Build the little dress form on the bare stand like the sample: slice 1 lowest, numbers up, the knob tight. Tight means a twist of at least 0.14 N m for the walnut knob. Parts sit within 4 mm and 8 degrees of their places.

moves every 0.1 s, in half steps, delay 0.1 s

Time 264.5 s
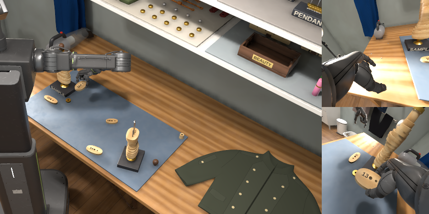C544 R427866662488597480416501554031t513509604i513568605m506538552r491536547l482535543e484779610 L318868657548588496491500400038t512496604i512426606m505463563r492466555l482467550e234804600

R408510432
R428506448
R448504463
R468502474
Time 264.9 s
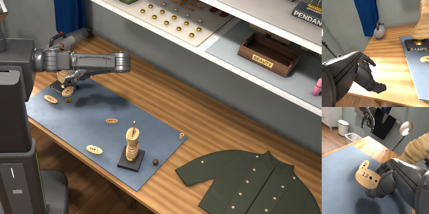C544 R412868651488597480416501554031t513509604i513568605m506538552r491536547l482535543e484781612 L318868657548588496491500400038t512496604i512426606m505463563r492466555l482467550e234804600

hold
hold
hold
hold
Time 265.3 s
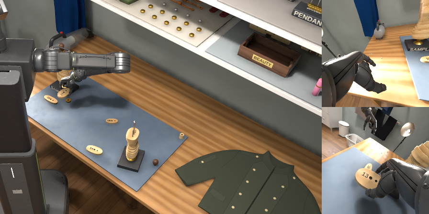C544 R408868648487597480416500554031t513509604i513568605m506538552r491536547l482535543e483782613 L318868657548588496491500400038t512496604i512426606m505463563r492466555l482467550e234804600

hold
hold
hold
R500500500
hold
hold
R499500498
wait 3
B498500498
Rt502515498 B493498491
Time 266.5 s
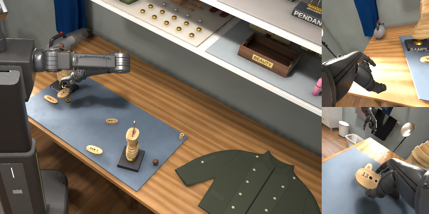C544 R408868648487597480416500554031t513509604i513568605m506538552r491536547l482535543e483782613 L318868657548588496491500400038t512496604i512426606m505463563r492466555l482467550e234804600

B486496481
B478493470
B470492460
B462490451
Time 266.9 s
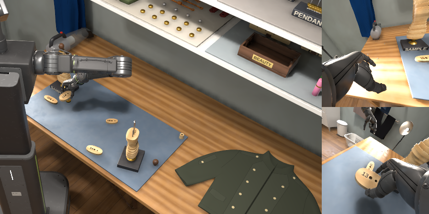C544 R413868641486597480419500558031t514509604i513568605m506538552r491536547l482535543e487782601 L324868654548587493486500401038t512496604i512426606m505463563r492466555l482467550e237804601

B456489443
B450487436
B445487429
B441486424
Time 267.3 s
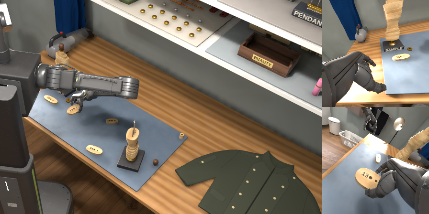C544 R429868614483597483429500570031t514509604i513568605m506538552r491536547l482535543e496782563 L343868641546588486471500404038t512496604i512426606m505463563r492466555l482467550e249804603

B438486420
B436486417
B435486415
B435485416
